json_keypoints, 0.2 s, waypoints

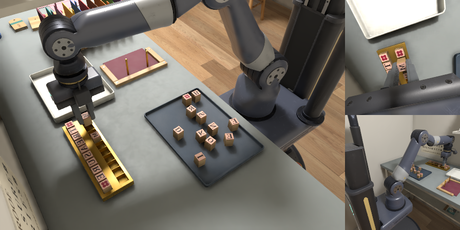R 602 -95 858, 0 1 -100, -100 1 0, 19. Base. Camera 706 423 1390, -39 -55 -74, -82 58 0
{"arm": {"points": [602.0, -96.0, 977.6, 621.6, -95.1, 857.6, 582.6, -94.9, 857.5]}, "base": [0.0, 0.0, 0.000]}

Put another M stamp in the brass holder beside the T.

{"arm": {"points": [602.1, -95.7, 960.8, 619.6, -94.8, 840.8, 584.5, -94.6, 840.8]}}
